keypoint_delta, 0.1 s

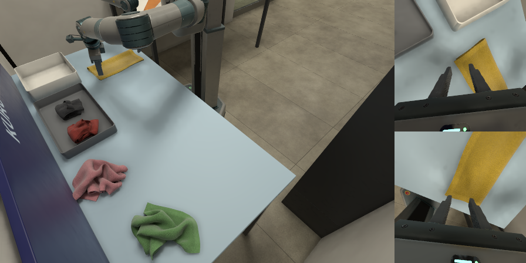R -354 689 1151, -13 98 13, -87 -17 46, 48. L -501 688 954, -21 95 24, -31 -30 90, 48. Base. Camera 765, 0 79 62, 100 0 0

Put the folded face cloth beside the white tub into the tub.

R463495533521497495510509472 L504495503517505500492498492 B500500500
